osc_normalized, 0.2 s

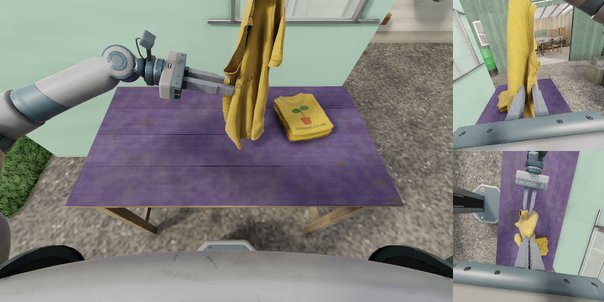R 536 -67 519, 8 -1 -100, 100 0 8, 2. L 536 -6 310, 0 -97 -25, -100 0 0, 18. Base. Head 0 58. Camera 125 1 651, 53 0 -85, 0 -100 0

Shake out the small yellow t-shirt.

[0.000, 0.000, 0.000, 0.000, 0.000, 0.000, 1.00, 0.000, 0.000, 0.000, 0.000, 0.000, 0.000, 0.71, 0.000, 0.000, 0.000, 0.000, 0.000]
